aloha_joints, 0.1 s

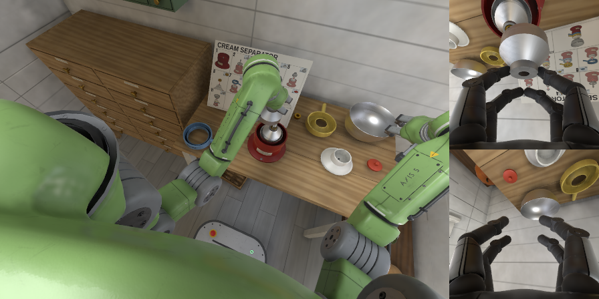R joints 15 -16 78 74 135 118 55, 576 -355 280, 59 -25 -76, 39 92 0, 47, tips 18 -31 146, 18 31 146, -18 31 147, -18 -31 147. L joints -19 -6 58 88 44 -128 -42, 572 42 261, 60 -16 -79, 27 96 1, 37, tips 18 26 147, 18 -27 146, -18 -7 141, -18 7 141. Torso joints 661. Base. Camera 93 25 730, 44 19 -88, 40 -92 0
[-0.326, -0.101, 1.014, 1.544, 0.761, -2.242, -0.735, 0.29, 0.018, 0.026, 0.147, 0.018, -0.027, 0.146, -0.018, -0.007, 0.141, -0.018, 0.007, 0.141, 0.265, -0.276, 1.359, 1.291, 2.356, 2.062, 0.968, 0.37, 0.018, -0.031, 0.146, 0.018, 0.031, 0.146, -0.018, 0.031, 0.147, -0.018, -0.031, 0.147, 0.661, 0.000, 0.000, 0.000]

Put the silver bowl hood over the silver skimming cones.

[-0.379, -0.096, 1.014, 1.530, 0.751, -2.235, -0.720, 0.17, 0.018, 0.010, 0.141, 0.018, -0.003, 0.139, -0.018, -0.005, 0.140, -0.018, 0.005, 0.140, 0.265, -0.276, 1.359, 1.291, 2.357, 2.062, 0.968, 0.37, 0.018, -0.031, 0.146, 0.018, 0.031, 0.146, -0.018, 0.031, 0.146, -0.018, -0.031, 0.146, 0.662, 0.000, 0.000, 0.000]
